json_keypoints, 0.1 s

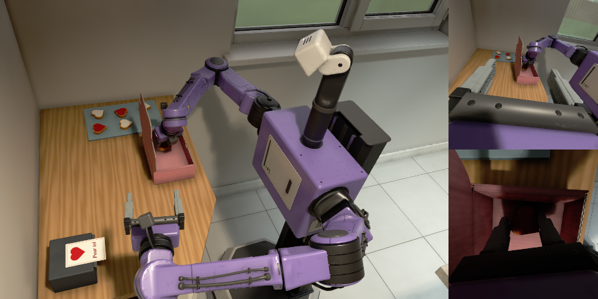R 401 -373 37, 9 -42 -90, -98 -21 0, 50. L 543 94 314, -19 -98 -7, -98 19 0, 94. Base. Camera 648 608 971, -34 -65 -68, -92 37 11
{"right": {"points": [390.7, -322.9, 145.1, 435.5, -365.8, 36.5, 366.8, -380.4, 36.7]}, "left": {"points": [565.8, 211.8, 322.3, 486.9, 105.3, 313.7, 598.8, 83.3, 314.0]}, "base": [0.0, 0.0, 0.000]}

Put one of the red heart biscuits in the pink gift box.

{"right": {"points": [389.3, -323.1, 131.5, 433.3, -365.6, 22.9, 367.1, -379.7, 22.6]}, "left": {"points": [565.4, 211.9, 322.4, 486.4, 105.4, 313.8, 598.3, 83.4, 314.1]}, "base": [-0.1, 0.0, 0.000]}
